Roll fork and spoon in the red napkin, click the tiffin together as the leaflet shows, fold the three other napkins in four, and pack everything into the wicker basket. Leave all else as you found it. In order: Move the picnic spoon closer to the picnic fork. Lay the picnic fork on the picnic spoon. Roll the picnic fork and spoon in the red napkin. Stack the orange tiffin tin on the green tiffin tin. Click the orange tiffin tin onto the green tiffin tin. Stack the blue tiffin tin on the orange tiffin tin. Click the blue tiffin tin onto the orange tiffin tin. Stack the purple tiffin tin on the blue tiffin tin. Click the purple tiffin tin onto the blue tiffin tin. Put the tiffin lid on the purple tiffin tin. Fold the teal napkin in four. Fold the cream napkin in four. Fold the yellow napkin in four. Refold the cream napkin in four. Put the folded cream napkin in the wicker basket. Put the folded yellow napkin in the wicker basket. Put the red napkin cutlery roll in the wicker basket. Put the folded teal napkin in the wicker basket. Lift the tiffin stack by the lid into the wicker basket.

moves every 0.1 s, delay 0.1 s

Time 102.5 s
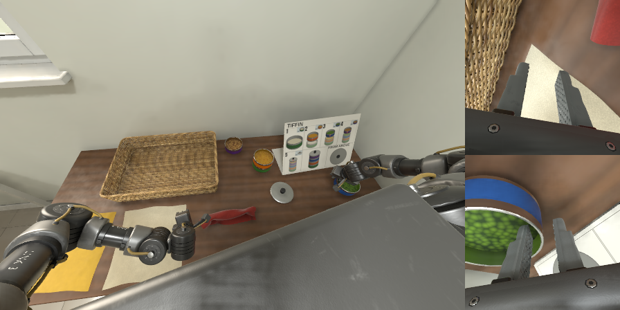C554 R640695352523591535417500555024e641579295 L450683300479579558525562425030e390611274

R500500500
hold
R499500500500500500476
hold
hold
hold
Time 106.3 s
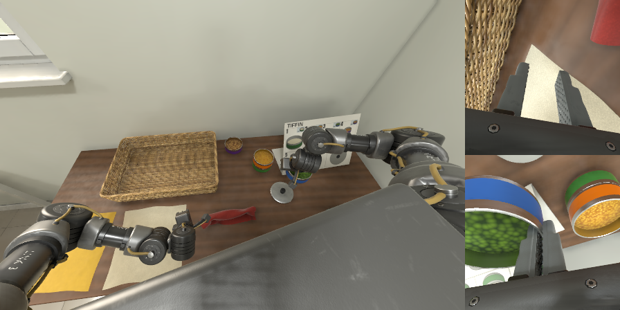C554 R563664350504591542401500510003e620588320 L450683300479579558525562425030e390611274

R459498505499493500500e460494531
R459498508499493499500e460491530
R462498513500493499500e465488526
R465499519500493500500e471485521
R473501527500495500500e480486515
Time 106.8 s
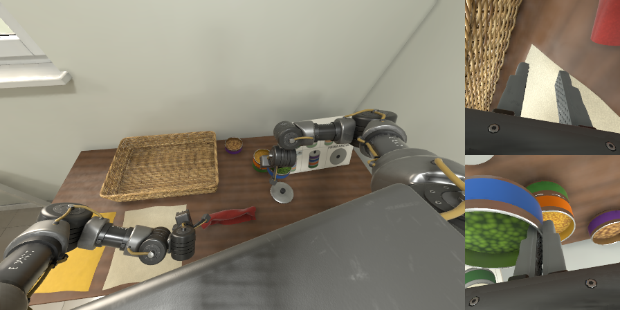C554 R539663355498591542400500495004e597583338 L450683300479579558526562425030e391611274

R480502534500496500500e486492509
R486504538e492500504
R491506537501498500500e494504501
R496505531e497504500
R499503522
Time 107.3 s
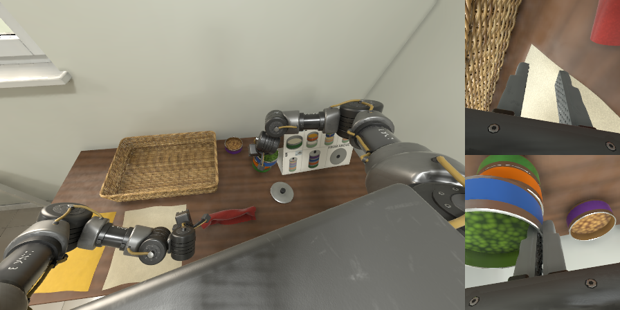C554 R530666374495591542401500489003e591582340 L450683300479579558525562425030e390611273

R500501511500500500500
hold
hold
hold
hold
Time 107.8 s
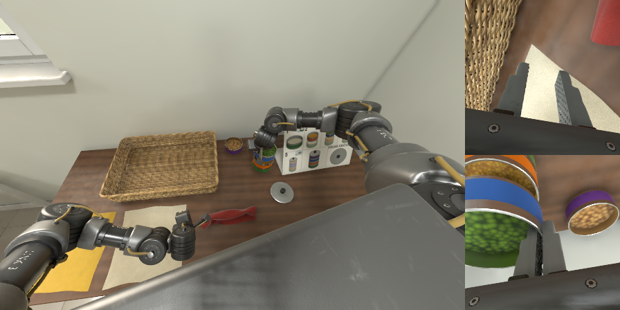C554 R529666378495591541401500489003e591582340 L450683300479579558525562425030e390611274

hold
R500508500
R500516500
R500512499
hold
R500499500
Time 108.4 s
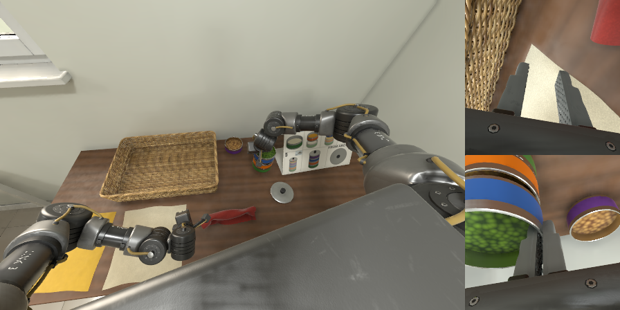C554 R529671378495591541401500489003e591584339 L450683300479579558525562425030e390611273

hold
hold
R500500500
R500502500
R500502499
R500502499
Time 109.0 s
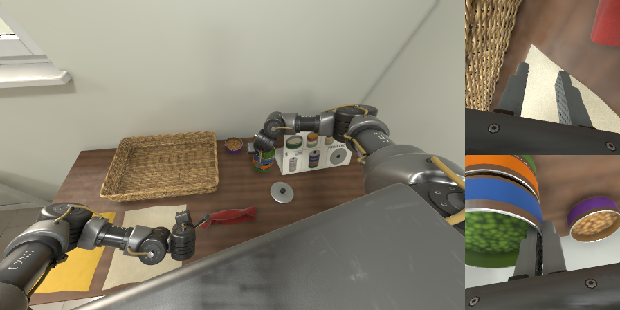C554 R529672378495591541401500489003e590585339 L450683300479579558525562425030e390611273

R500502499
R500502500
R500502500
R500502499
R500502499
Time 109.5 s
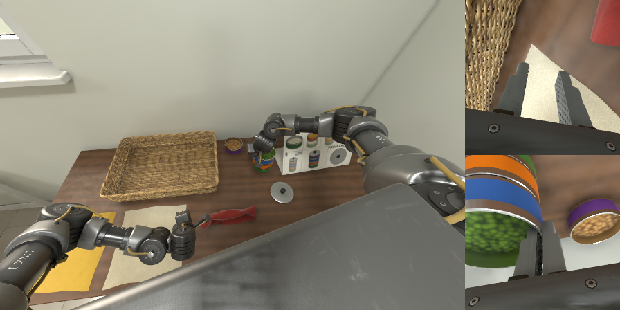C554 R529673379495591542401500489003e590585339 L450683300479579558525562425030e390611274

R500504499
R500499500
R500496500
hold
hold
